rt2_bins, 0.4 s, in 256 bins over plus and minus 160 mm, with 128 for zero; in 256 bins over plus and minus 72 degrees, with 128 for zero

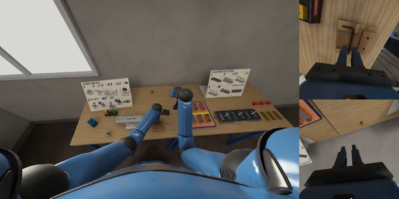R 583 -215 323, 71 0 -71, 8 99 8, 20. L 481 -84 50, -1 0 -100, -100 -1 1, 18. Base. Camera 104 -4 889, 60 -4 -80, -7 -100 0

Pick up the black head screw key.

0 128 128 128 128 128 128 201 128 128 124 128 128 128 206 128 128 128
